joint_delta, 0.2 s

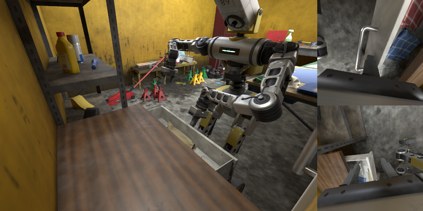R joints 48 88 -58 144 68 -77 -33, 309 -291 913, 26 0 -97, -97 -3 -26, 61. L joints 62 21 -104 116 30 -83 14, 346 17 768, 41 -7 -91, 91 1 41, 0. Torso joints 399. Base. Camera 854 517 1269, -45 -76 -46, -85 52 -2

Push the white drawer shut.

R500499500499501499499500 L507498502466481520489500
